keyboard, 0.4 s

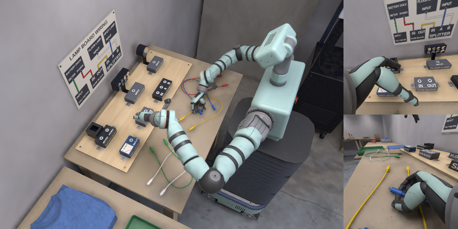R 151 1242 886, 27 72 -65, -92 0 -38, 4, tips 16 25 90, 16 46 91, 5 37 62. L -113 1040 726, 2 82 57, 100 0 -4, 81, tips 13 10 103, 18 -89 104, 3 -89 105. Base. Camera 2120, 0 82 58, 100 0 0

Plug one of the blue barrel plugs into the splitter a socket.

R> s1 x4 thumb 4 18 -17 index 5 -15 -19 middle 1 1 -2
